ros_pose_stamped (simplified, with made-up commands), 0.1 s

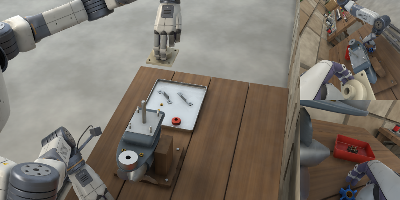R 465 -60 22, 29 12 -95, 67 -73 11, 46, tips 15 17 124, 24 77 126, 7 77 125, -10 40 66, -21 39 59. L 560 289 323, 0 0 -100, -4 100 0, 51, tips 15 -13 124, 24 -78 125, 6 -79 125, -10 -43 56, -22 -42 51. Base. Camera 767 -799 1012, -18 76 -62, 98 20 -3
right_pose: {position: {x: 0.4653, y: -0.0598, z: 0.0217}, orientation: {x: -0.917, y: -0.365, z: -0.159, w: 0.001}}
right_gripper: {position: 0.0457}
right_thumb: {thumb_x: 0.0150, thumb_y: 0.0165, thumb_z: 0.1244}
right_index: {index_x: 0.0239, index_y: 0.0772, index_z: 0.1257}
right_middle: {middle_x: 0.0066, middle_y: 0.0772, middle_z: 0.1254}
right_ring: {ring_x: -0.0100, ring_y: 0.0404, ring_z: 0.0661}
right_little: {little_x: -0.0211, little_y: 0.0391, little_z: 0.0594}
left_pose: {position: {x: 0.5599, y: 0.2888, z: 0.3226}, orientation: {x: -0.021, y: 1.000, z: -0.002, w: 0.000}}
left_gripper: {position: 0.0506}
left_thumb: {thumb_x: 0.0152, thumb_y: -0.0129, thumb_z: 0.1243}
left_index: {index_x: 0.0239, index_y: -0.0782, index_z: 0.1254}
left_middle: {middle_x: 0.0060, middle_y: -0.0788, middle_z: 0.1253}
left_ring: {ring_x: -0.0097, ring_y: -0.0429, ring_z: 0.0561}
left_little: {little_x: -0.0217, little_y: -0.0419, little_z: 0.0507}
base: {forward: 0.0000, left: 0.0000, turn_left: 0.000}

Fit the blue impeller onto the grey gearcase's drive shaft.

right_pose: {position: {x: 0.4655, y: -0.0598, z: 0.0219}, orientation: {x: -0.917, y: -0.365, z: -0.159, w: 0.001}}
right_gripper: {position: 0.0392}
right_thumb: {thumb_x: 0.0150, thumb_y: 0.0225, thumb_z: 0.1244}
right_index: {index_x: 0.0239, index_y: 0.0712, index_z: 0.1257}
right_middle: {middle_x: 0.0066, middle_y: 0.0722, middle_z: 0.1254}
right_ring: {ring_x: -0.0100, ring_y: 0.0404, ring_z: 0.0655}
right_little: {little_x: -0.0215, little_y: 0.0388, little_z: 0.0590}
left_pose: {position: {x: 0.5600, y: 0.2888, z: 0.3227}, orientation: {x: -0.021, y: 1.000, z: -0.002, w: 0.000}}
left_gripper: {position: 0.0355}
left_thumb: {thumb_x: 0.0155, thumb_y: -0.0250, thumb_z: 0.1233}
left_index: {index_x: 0.0237, index_y: -0.0732, index_z: 0.1254}
left_middle: {middle_x: 0.0060, middle_y: -0.0724, middle_z: 0.1239}
left_ring: {ring_x: -0.0099, ring_y: -0.0423, ring_z: 0.0559}
left_little: {little_x: -0.0214, little_y: -0.0419, little_z: 0.0506}
base: {forward: 0.0000, left: 0.0001, turn_left: 0.000}
